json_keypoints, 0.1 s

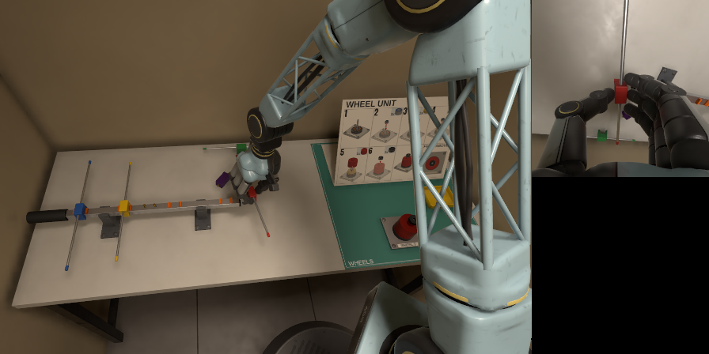R 550 -279 124, 7 8 -99, 64 76 11, 19, tips 0 -21 176, 30 14 177, 0 21 178, -30 18 177. Base. Camera 314 187 929, 23 -53 -81, -87 -49 8
{"arm": {"points": [541.2, -288.6, 243.0, 537.3, -293.8, 121.7, 562.2, -264.4, 125.8], "thumb": [0.0, -21.3, 175.7], "index": [30.3, 14.4, 177.1], "middle": [0.0, 20.7, 178.1], "ring": [-30.3, 18.2, 177.1]}, "base": [0.0, 0.0, 0.000]}

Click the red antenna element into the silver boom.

{"arm": {"points": [585.3, -267.7, 258.9, 586.5, -267.0, 138.4, 602.4, -250.5, 140.8], "thumb": [0.0, -15.3, 173.7], "index": [30.3, 13.4, 177.1], "middle": [0.0, 14.1, 176.3], "ring": [-30.3, 17.2, 177.1]}, "base": [-0.2, 0.0, 0.000]}
